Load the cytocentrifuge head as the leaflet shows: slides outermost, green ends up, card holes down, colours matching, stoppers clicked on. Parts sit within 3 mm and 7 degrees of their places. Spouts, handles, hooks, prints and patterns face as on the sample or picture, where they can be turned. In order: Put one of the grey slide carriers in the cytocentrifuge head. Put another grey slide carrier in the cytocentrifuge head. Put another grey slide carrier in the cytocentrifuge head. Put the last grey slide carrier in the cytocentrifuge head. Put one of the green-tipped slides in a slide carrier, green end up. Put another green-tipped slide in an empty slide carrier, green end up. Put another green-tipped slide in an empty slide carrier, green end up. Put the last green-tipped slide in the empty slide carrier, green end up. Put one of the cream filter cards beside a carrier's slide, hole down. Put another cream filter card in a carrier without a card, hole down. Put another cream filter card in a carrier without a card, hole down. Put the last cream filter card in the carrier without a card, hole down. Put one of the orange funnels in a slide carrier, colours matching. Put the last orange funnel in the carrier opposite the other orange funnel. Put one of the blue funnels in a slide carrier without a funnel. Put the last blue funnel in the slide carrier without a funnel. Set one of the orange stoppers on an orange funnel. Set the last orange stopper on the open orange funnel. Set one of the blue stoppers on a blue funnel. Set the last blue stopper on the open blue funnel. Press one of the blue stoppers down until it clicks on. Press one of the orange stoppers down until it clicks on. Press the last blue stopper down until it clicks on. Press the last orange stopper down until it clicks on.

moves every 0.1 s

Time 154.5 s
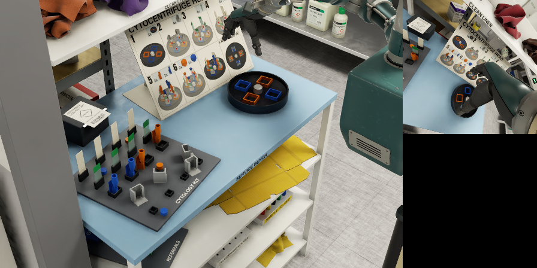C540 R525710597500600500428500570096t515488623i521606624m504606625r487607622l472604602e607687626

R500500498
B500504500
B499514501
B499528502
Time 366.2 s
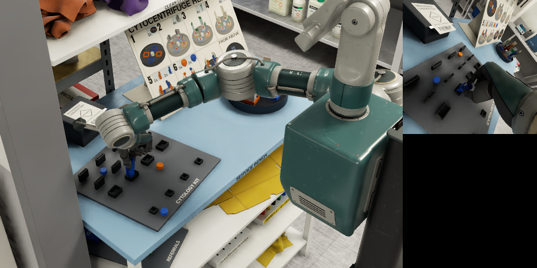C540 R450761535498600500528500596003t515534624i516560625m507543573r490540565l479539558e519698543

R501497499m500500497l501500497
R501492499t501510497i502491497m500500497r500500497
R501484500m500500497r500500497l501500497
R502477502m500500497
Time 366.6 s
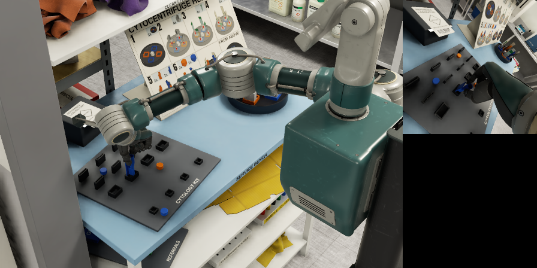C540 R450757535498600500528500596002t515534624i517560625m507543569r491540561l480539555e519697544

R511476512499499501500m500500497r499500497l500500498
R522480525m500500497l500500498e521486534
R533485538498499501500m500500497r500501497e531480545
R537489543497499501500m500500497l500501498e537480546
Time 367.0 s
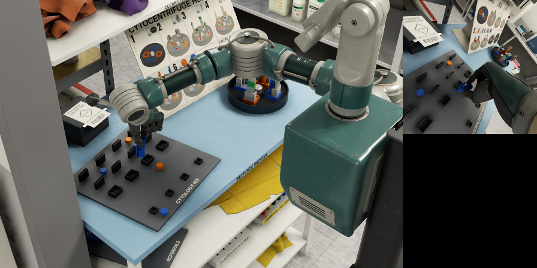C540 R460750546497600498527502596002t515534624i517560625m507543565r490540558l479539553e526691555

R539491545497499501500e543486545
R539492545498499501500m500501498r499501499e544485540
R539493544498499501500
R539492544497500502500m500501499r499501499l500501499
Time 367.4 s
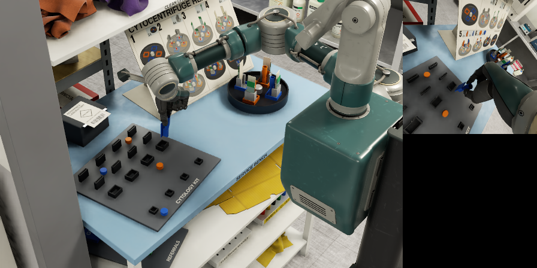C540 R473747562495600495525506597003t515534624i517560625m507544563r490541557l479540552e544685572

R539493544497500501500
R538493545498499501500e549485523
R538493544498499501500r500501499l500501500e549484519
R539492544498499501500
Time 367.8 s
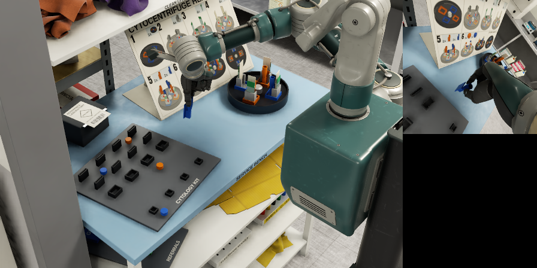C540 R491745582493599490524511596003t515534624i517560625m507545563r490542556l478542551e565680582

R539492544497499501500
R539493545498499501500
R539493545498500501500
R539493544498500501500
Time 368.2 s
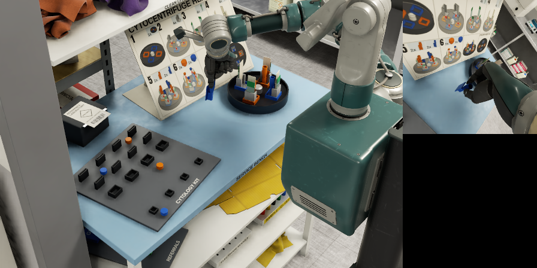C540 R504742598492599487523514596003t515534624i517560625m507545563r490543556l478542551e585680586

R539493545498499501500
R539493545498499502500
R539494545498499502500
R539496544498500501500e533499496
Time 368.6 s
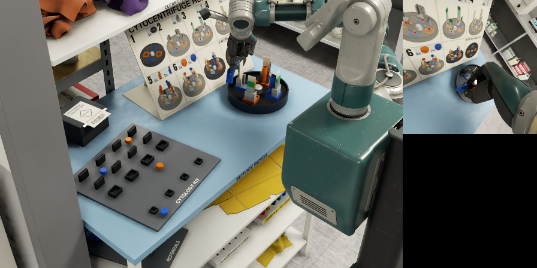C540 R522740619489598483521519596003t515534624i517560625m507545563r490543556l478542551e602682586

R537499544498499501500t502510498
R533503542498499501500
R523510533
R512514522499500501500
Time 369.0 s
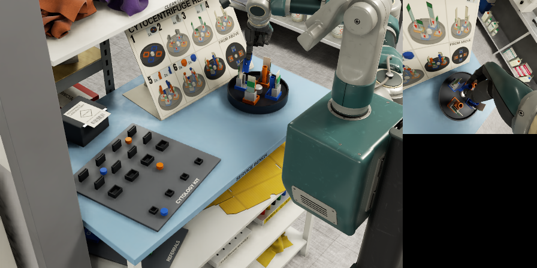C540 R533742635488597480520522595003t516535624i517560625m507545563r490543556l478542551e610682585

R503513510
R499508503
R498505499
hold
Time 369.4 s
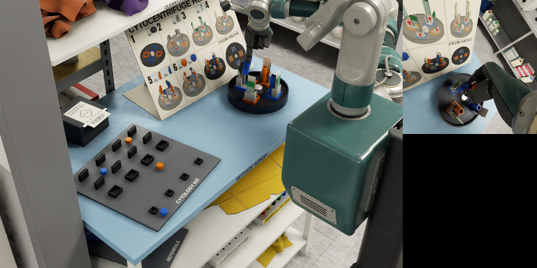C540 R533746637488597479520523595003t516535624i517560625m507545563r490543556l478542551e609684585

R500501499
hold
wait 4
R500499498
R499501499499501500500
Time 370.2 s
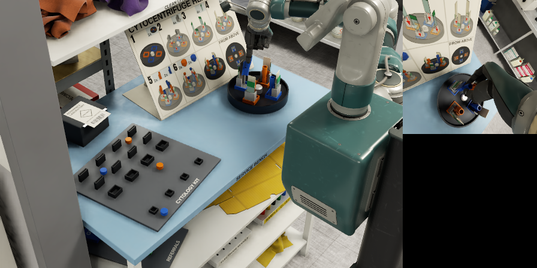C540 R533746637488597480520523595003t516535624i517560625m507545563r490543556l478542551e609684585

R498503499498502499500
R497504500
R498504499
R500504500
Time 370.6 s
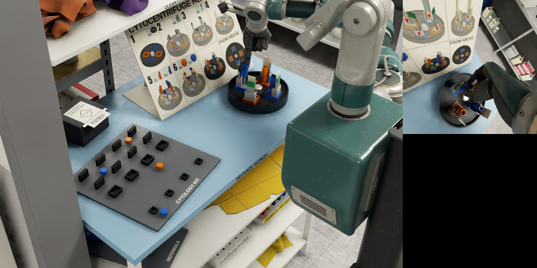C540 R532748637488597478522524594003t516535624i517560625m507545563r490543556l478542551e607685586

R502504500501500500500
R501503499502501499500
R499503496504501498500
R497503494505500497500
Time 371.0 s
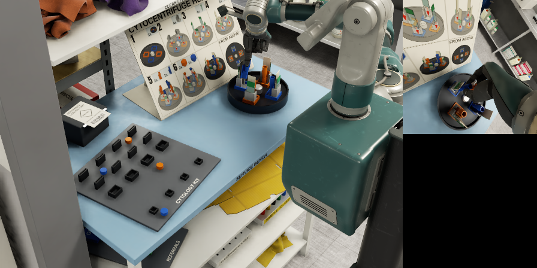C540 R532750637490598481523521595003t516535624i517560625m507545563r490543556l478542551e607685586

R498504494506500497500
R498504494506500497500
R498504495506500497500
R498503495506500497500
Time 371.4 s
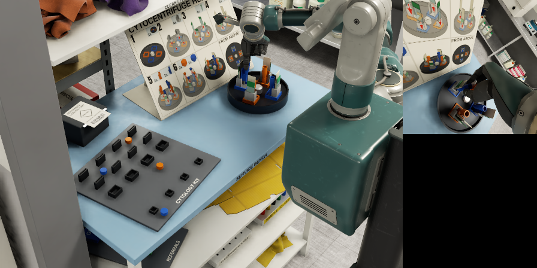C540 R532752636494599489524512596003t516535624i517560625m507545563r490543556l478542551e606686586

R498504495506500497500
R498505495506500497500e495499502
R498505495505500497500
R498504496504500498500
